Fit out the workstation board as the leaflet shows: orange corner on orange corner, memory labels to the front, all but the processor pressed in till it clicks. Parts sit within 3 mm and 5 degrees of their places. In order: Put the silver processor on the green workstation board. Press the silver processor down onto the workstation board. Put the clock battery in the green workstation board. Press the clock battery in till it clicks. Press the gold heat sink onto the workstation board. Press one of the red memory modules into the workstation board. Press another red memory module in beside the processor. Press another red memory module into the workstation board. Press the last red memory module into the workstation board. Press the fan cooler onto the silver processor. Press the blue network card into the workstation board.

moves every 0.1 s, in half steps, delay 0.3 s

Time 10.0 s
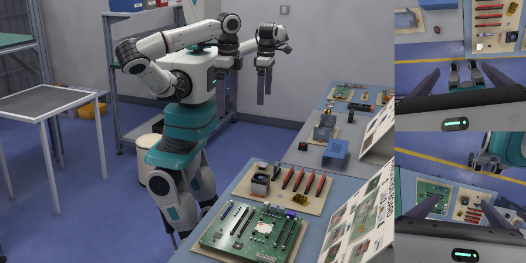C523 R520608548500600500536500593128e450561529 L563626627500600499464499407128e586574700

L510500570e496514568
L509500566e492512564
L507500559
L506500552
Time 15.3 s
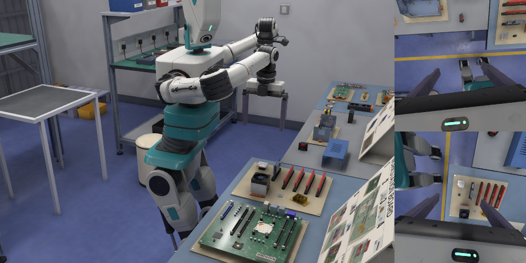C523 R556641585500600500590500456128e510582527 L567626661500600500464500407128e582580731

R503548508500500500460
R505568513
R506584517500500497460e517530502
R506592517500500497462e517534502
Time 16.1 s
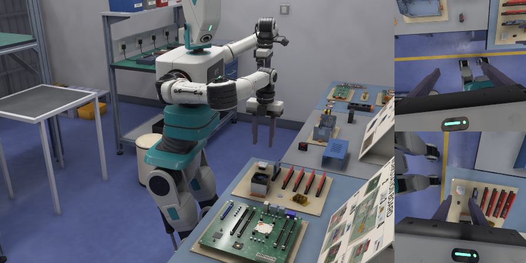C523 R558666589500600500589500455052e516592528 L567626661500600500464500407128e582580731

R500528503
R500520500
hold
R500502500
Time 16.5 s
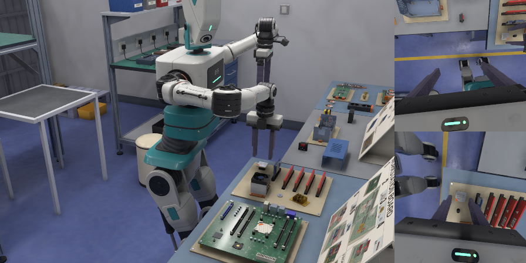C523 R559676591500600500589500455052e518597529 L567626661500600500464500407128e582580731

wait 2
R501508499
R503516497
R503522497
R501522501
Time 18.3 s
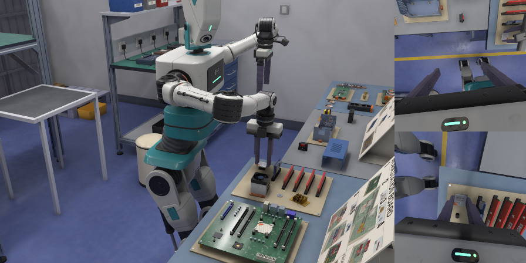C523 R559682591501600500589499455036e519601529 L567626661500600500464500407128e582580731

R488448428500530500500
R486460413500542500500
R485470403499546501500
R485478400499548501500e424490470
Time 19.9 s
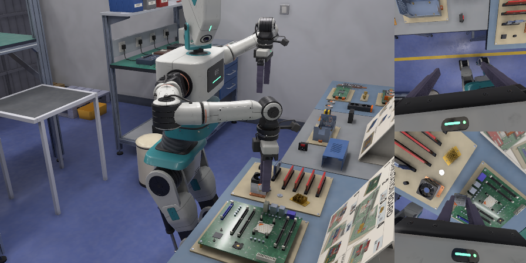C523 R548666517500600500494500400036e474599513 L567626661500600500464500407128e582580731

R486530415499532499500
R491534434497520500500
R496534460
R498530484500502500500
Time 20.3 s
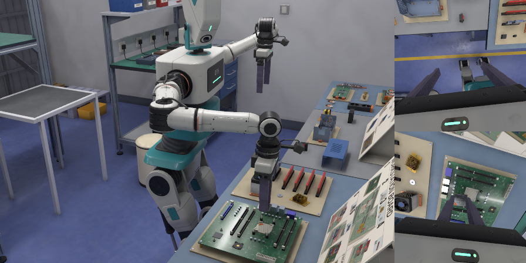C523 R545670496500600500461500408036e472600512 L567626661500600500464500407128e582580731

R500524497
R501518501
R501510501
hold
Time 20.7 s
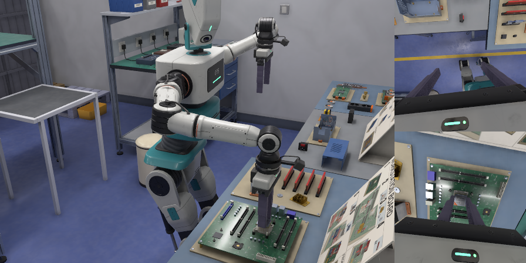C523 R544677488500600500455500410036e473602512 L567626661500600500464500407128e582580731

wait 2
R500502500
R501504499500502500500
R500506500
R501508501
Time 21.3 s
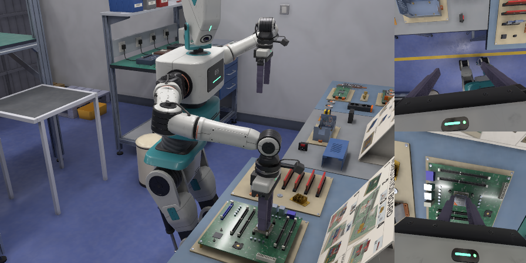C523 R544679489500600500456500410036e474603512 L567626661500600500464500407128e582580731

R500506500
R500504500
hold
hold
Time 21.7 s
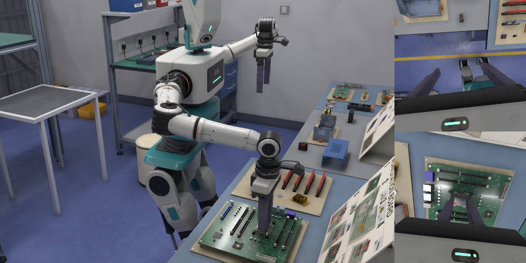C523 R544681489500600500455500411036e474603512 L567626661500600500464500407128e582580731

hold
R500502500500500500510
R500502500500500500509
hold
hold
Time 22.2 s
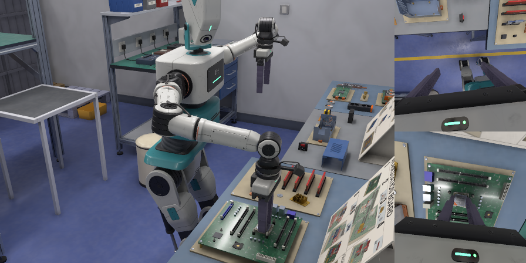C523 R544681488500600500455500411036e474603512 L567626661500600500464500407128e582580731

R501494501
R501482501
R507466515499502499488
R518458542500506500500e504480501
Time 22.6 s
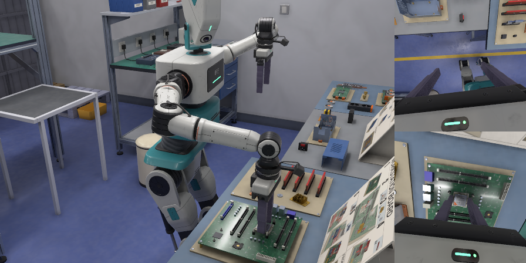C523 R544681489500600500455500411045e474603512 L567626661500600500464500407128e582580731

R529460569500510500500
R536472587500512500500
R541484596500514500500
R544494599501514501500
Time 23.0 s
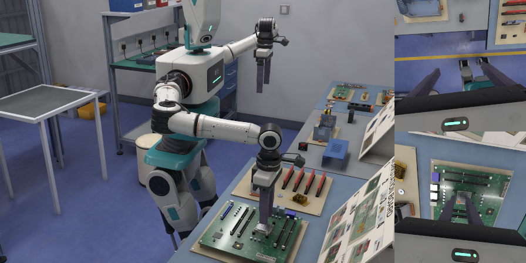C523 R547674495500600500452500412033e474600512 L567626661500600500464500407128e582580731

R542502601501514501500
R542510601501516501500
R542516598500514500500e555494511
R541526594501514499500e560492515
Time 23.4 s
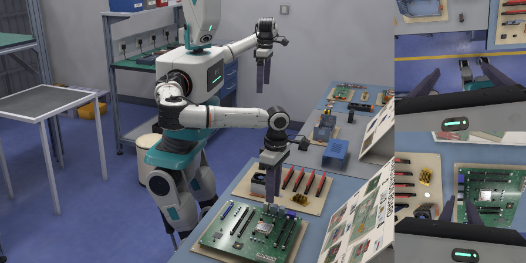C523 R556671516500600499444499417033e483599513 L567626661500600500464500407128e582580731

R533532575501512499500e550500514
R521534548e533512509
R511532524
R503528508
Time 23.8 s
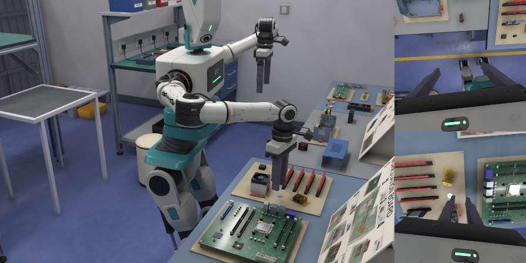C523 R565675537500600499435499424033e495598516 L567626661500600500464500407128e582580731

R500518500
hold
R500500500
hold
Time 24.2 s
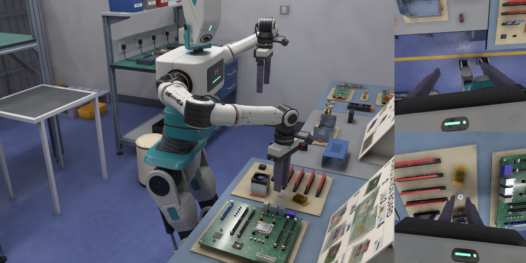C523 R567682541500600499434499425033e497601517 L567626661500600500464500407128e582580731

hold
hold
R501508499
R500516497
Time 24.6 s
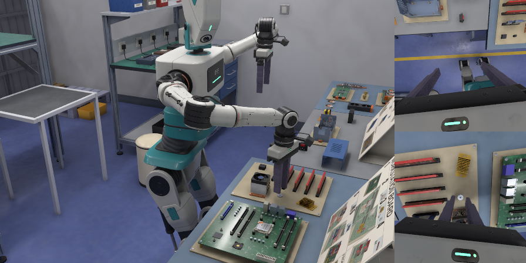C523 R567682541500600499434499425033e497601517 L567626661500600500464500407128e582580731

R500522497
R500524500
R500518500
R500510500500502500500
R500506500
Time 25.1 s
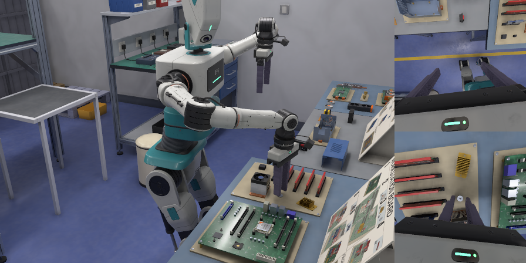C523 R567685541500600499434499425033e498602517 L567626661500600500464500407128e582580731

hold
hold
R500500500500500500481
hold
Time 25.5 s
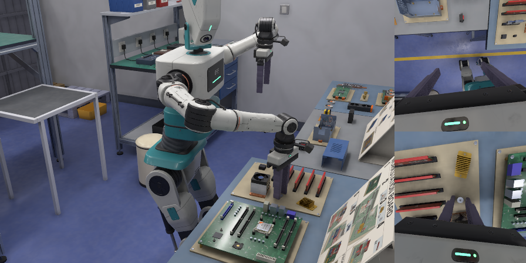C523 R567688541500600499433499426033e498603517 L567626661500600500464500407128e582580731

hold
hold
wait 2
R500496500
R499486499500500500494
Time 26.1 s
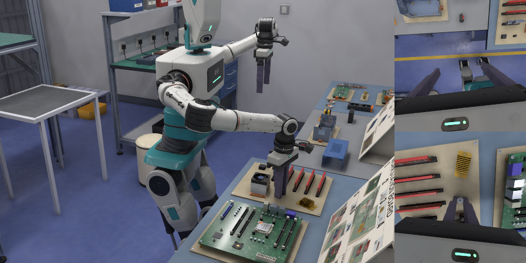C523 R567688541500600499433499426019e498603517 L567626661500600500464500407128e582580731

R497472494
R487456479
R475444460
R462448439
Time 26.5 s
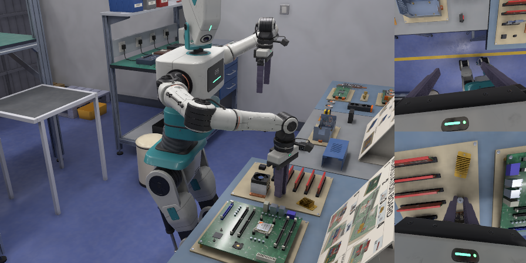C523 R566686541500600499433499426019e498603517 L567626661500600500464500407128e582580731

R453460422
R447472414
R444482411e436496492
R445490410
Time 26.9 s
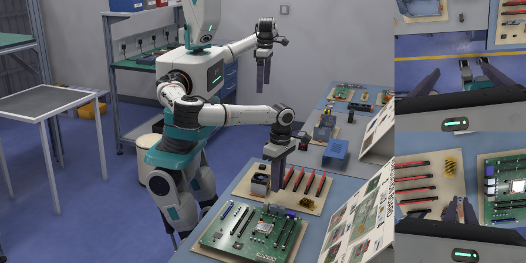C523 R560675530500600500433500425019e489600515 L567626661500600500464500407128e582580731

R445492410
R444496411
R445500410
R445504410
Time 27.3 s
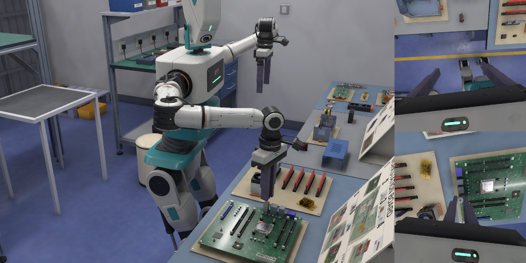C523 R548671511500600500433500425019e475599513 L567626661500600500464500407128e582580731

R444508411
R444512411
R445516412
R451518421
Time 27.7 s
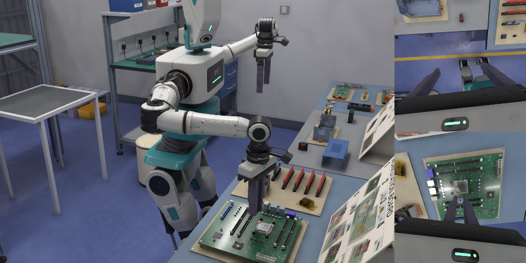C523 R536671491500600500433500425019e465601513 L567626661500600500464500407128e582580731

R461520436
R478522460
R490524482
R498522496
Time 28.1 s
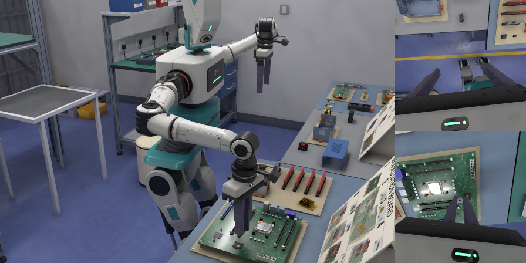C523 R525675473500600500433500426019e462603513 L567626661500600500464500407128e582580731

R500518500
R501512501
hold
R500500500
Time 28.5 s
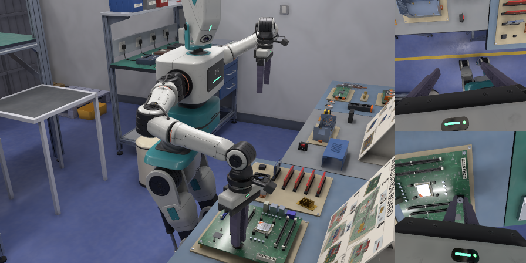C523 R523680469500600499433499425019e462604513 L567626661500600500464500407128e582580731

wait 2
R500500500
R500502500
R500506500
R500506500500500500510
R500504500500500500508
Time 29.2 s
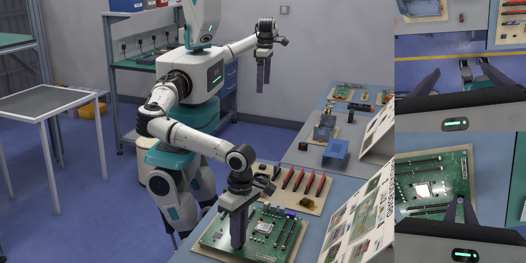C523 R523681469500600499433499426019e462604513 L567626661500600500464500407128e582580731

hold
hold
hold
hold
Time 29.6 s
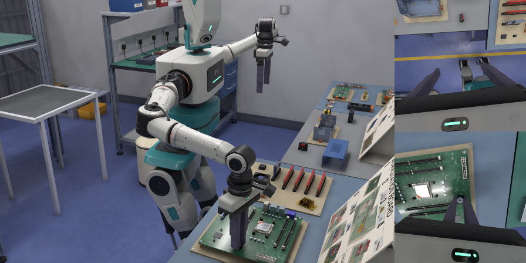C523 R523682469500600499433499426027e462604513 L567626661500600500464500407128e582580731

R500500500
R500494500
R500490500500500500473
R500492500
R500496500
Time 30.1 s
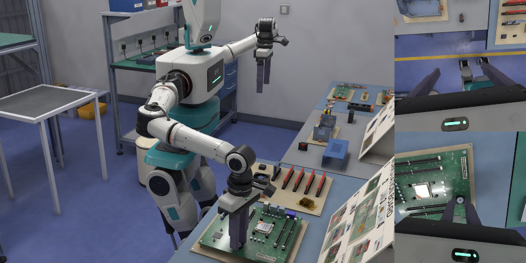C523 R523682469500600500433499426027e462604513 L567626661500600500464500407128e582580731

hold
hold
hold
hold
R500506500
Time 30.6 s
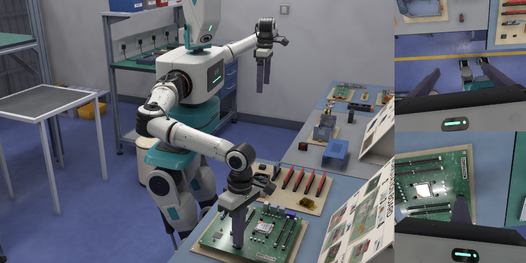C523 R523680469500600499433499426000e462604513 L567626661500600500464500407128e582580731

R500510500
R500514500e503494500 Le500500500
R500514500
R500520500
R500524500
R500524500
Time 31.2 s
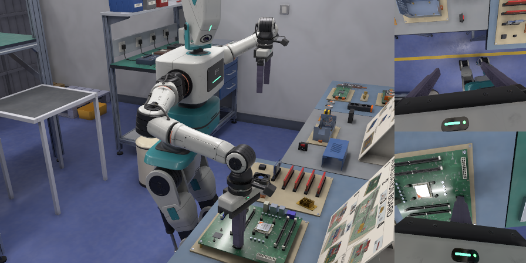C523 R523681469500600499433499426000e462604513 L567626661500600500464500407128e582580731

hold
hold
R500508500
R500492500500500500500
R503478503499500499500
